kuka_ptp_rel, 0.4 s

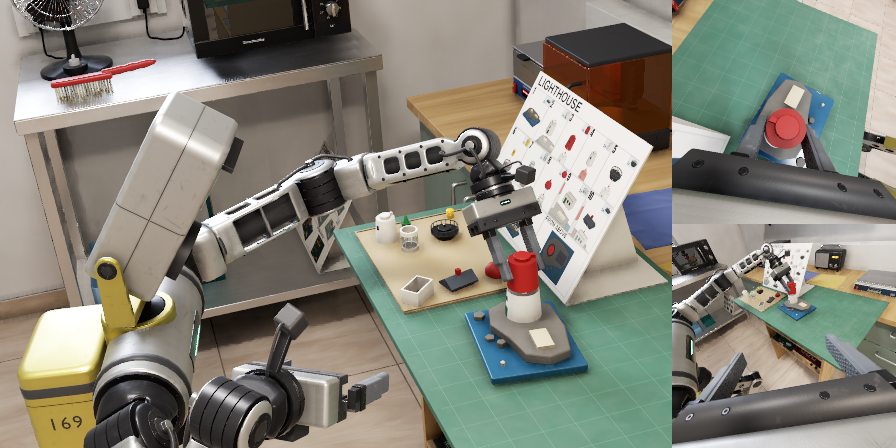R joints 29 75 33 115 -48 89 -15, 304 -285 278, 43 80 -42, 89 -46 5, 110. L joints 99 33 -80 55 -66 81 -47, 613 168 117, 21 -55 -81, -94 -34 -1, 47. Torso joints 224. Base. Camera 334 -1180 927, 0 89 -46, 99 -5 -10

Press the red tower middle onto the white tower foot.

R: PTP_REL {A1 0.01, A2 0.07, A3 -0.11, A4 -0.01, A5 0.01, A6 -0.08, A7 -0.05}
L: PTP_REL {A1 -0.83, A2 0.34, A3 -0.08, A4 0.65, A5 -0.17, A6 -0.79, A7 -0.12}
L: GRIP(37.0)
